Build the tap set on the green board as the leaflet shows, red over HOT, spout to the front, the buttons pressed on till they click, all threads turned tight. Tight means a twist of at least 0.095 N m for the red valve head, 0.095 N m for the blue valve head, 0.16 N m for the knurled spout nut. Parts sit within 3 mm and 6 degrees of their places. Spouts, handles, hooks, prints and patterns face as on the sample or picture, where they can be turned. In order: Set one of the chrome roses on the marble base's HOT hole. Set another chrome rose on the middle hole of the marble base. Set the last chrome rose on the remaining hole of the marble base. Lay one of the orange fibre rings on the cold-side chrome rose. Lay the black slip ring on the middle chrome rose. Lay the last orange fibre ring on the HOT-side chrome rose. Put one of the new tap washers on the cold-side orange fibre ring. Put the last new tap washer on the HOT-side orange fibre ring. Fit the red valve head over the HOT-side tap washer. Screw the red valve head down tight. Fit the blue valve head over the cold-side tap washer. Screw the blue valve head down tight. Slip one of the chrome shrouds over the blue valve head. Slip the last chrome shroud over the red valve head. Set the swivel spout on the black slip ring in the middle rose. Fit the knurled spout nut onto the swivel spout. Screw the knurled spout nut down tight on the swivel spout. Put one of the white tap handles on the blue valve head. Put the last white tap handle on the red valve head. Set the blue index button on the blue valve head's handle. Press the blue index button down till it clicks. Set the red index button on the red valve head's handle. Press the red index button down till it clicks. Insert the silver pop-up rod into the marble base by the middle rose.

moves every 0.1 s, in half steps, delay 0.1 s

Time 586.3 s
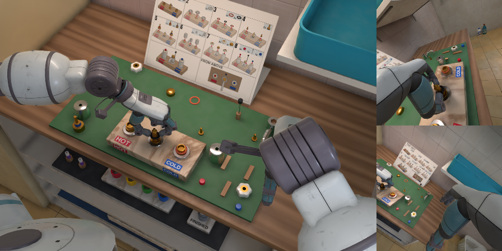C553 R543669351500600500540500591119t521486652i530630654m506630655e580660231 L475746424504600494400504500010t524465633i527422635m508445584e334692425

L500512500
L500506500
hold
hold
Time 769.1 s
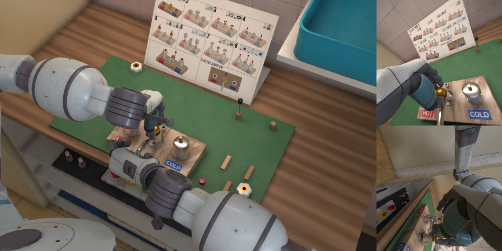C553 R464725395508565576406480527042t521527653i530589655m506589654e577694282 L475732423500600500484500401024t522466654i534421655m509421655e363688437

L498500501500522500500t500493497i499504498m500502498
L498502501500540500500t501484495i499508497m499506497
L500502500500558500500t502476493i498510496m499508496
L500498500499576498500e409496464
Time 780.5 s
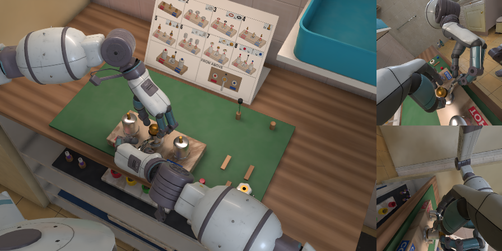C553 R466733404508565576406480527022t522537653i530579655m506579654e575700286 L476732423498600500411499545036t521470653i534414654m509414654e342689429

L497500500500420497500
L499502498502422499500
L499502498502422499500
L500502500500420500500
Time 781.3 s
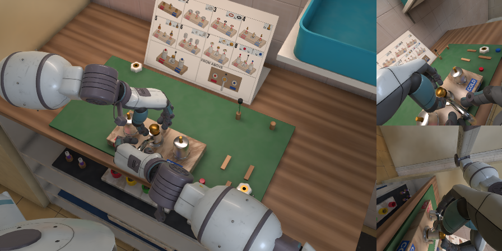C553 R465733404508565576406480527022t522537653i530579655m506580654e575700286 L475732423501600498425499434036t521470653i534414654m509414654e343688430

L500506500503406503500e601490546
L500506500503416503500
L500502500503438503500
L499500498503468503500
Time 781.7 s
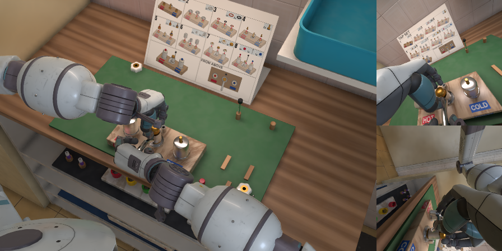C553 R466733404508565576406480528022t522537653i530579655m506580654e575700286 L475733423501600499472499404036t521470653i534414654m509414654e357687436

hold
L500500500500498503500
hold
hold
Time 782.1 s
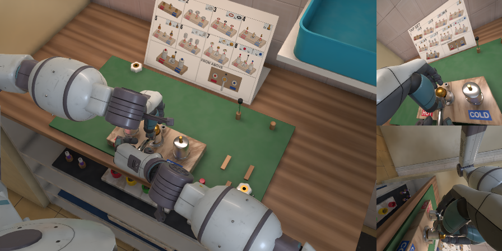C553 R465733404508565576406480527022t522537653i530579655m506580654e575700286 L475733423500600499486500401036t521470653i534414654m509414654e364687438

hold
L497500500m500501500
L496500498500502500500t500497500i500504500m500504500
Lt500493500i500507500m500508500
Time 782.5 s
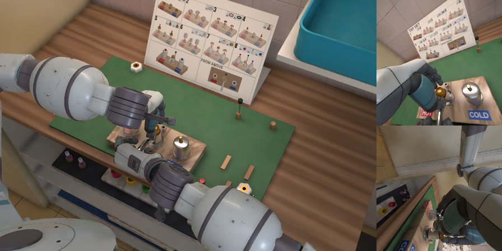C553 R466733404508565576406480527022t522537653i530579655m506580654e575700286 L475733423500600500486500401036t521470653i534414654m509414654e363687437

L500500500500504500500t500490500i500510500m500510500
L501500502500512500500t500491500i500505500m500505500
L500500500502522499500t500503500i500505500m500504500
L498500501502540499500t501494498i499503499m500502499
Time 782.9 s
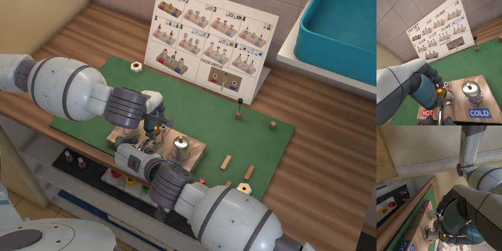C553 R466733404508565576406480527022t522537653i530579655m506580654e575700286 L475733422500600500480500402022t521465654i534421655m509423655e360687437

L498500501500558500500t502485496i499507498m500507497
L500500500499578498500t502476493i498510496m499509495
L500500500499590498500
L502500499500590497500t501477493i498511497m500510496
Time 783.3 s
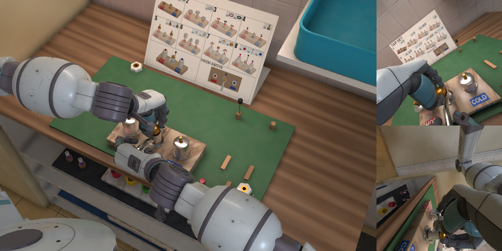C553 R465733404508565576406480527022t522537653i530580655m506580654e575700286 L475733423499600500438499422019t522463653i534422654m508425653e344689430

L503498500499586496500i498512497
L503498500497584497500
L500498500499580498500i498512496
L502498499499578498500e494494500
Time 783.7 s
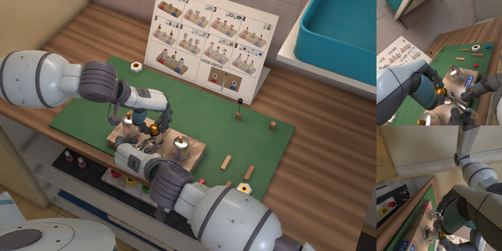C553 R465733404508565576406480527022t522537653i530579655m506580654e575700286 L475733423499600500404499473019t521463653i534422655m509425654e336689426

L502498499499580498500
L502498499499580498500
L502498499500582500500
L502498499500586500500
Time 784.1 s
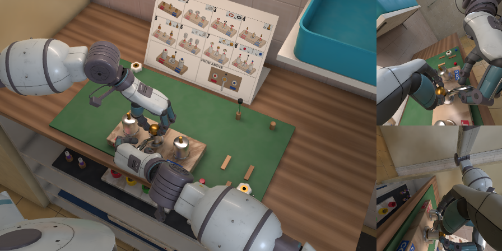C553 R466733404508565576406480527022t522537653i530579655m506580654e575700286 L475733423500600500405500530019t521463653i534422655m509424654e340689428

L500498497500592500500e574500535
L500498497500600500500
L500498497501606502500
L500498497501610502500e616502538
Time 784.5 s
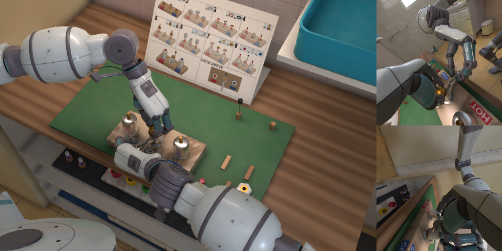C553 R466733404508565576406480528022t522537653i530579655m506580654e575700286 L475733423502600500445501584019t521463653i534422655m509424654e357690435

L500498497503612503500
L499498498503604503500
L499498498503588503500e588498517
L499498498503564503500
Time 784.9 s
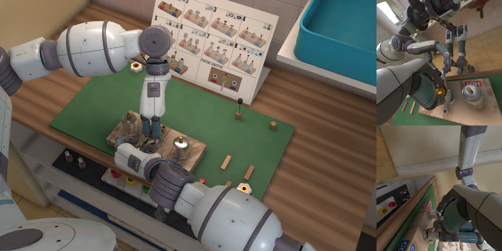C553 R466733404508565576406480528022t522537653i530579655m506580654e575700286 L475733422502600499519501598019t521463653i534422654m509425654e377691441

L497498500503532503500
L498498501503510503500
hold
Lt503480494
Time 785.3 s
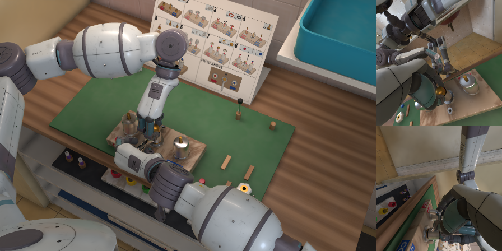C553 R466733404508565576406480527022t522537653i530579655m506580654e575700286 L476733422501600499539501592019t521463653i534422655m509425654e381691441

Lt502488497i499507498m500505498
Lt500498500i500501500m500501500
L497498500501498502500t500501500i500499500m500499500
L497498500501496502500
L498498501500494500500i500499500m500499500
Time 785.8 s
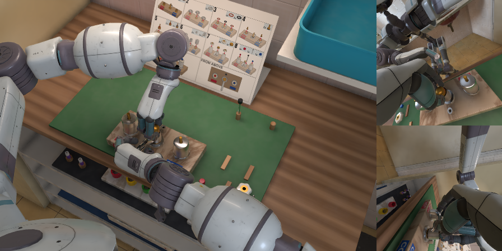C553 R466733404508565576406480527022t522537653i530579655m506580654e575700286 L475733422500600499539501592022t521465653i535421655m509423655e381691441

L498498501500486500500t500500499i500499500
L498498501500472500500t500503500i500496500m500496500
L498496501500454500500t501507500i499492499m500491499
L498496501500434500500i499494499m500491499e434494487
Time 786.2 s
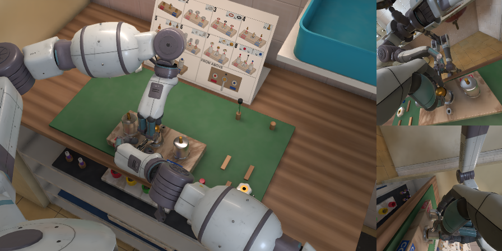C553 R466733404508565576406480527022t522537653i530579655m506580654e575700286 L475733422500600500524500597027t521467653i535419655m509420655e376691440

L497498500500412500500t501503500i499497500m500495500
L497498500500396500500
L497500500499390498500t500499500
L498498501499390496500
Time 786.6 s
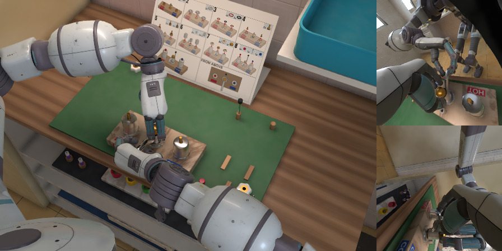C553 R465733404508565576406480527022t522537653i530579655m506580654e575700286 L475732422499600500460499592037t522471653i533414655m509413654e357690436

L498500501499396496500
L500500500500402497500
L500500500499410498500
L500498500500416497500
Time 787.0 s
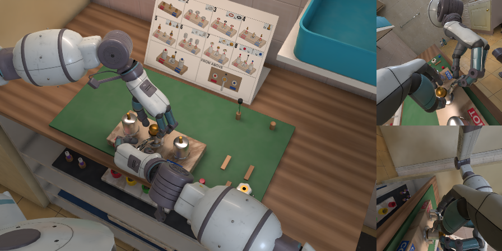C553 R465733404508565576406480527022t522537653i530579655m506580654e575700286 L475732422499600500409499541036t522471653i533414655m509414654e341690428

L500500500500420497500
L499500498500422497500
L499500498502422499500
Re501500502 L500500500502420499500e505492503
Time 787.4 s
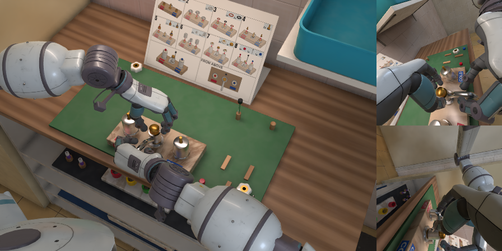C553 R466733404508565576406480527022t522537653i530579655m506580654e575700286 L475732422499600499401499484036t522471653i533414655m509414654e336689426

L500500500502418499500
L498498501502410499500
L500498500501406502500
L502502499501402502500
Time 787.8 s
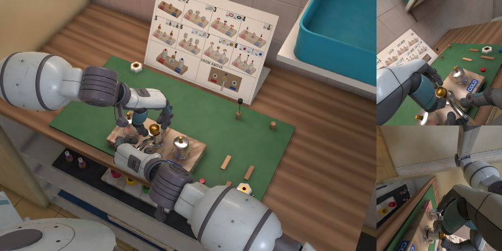C553 R466733404508565576406480527022t522537653i530579655m506580654e575700286 L475732423500600499422500437036t522471653i533414655m509414654e340688428

L503504500503408503500e604490546
L503504500503422503500
L500502500503446503500
hold
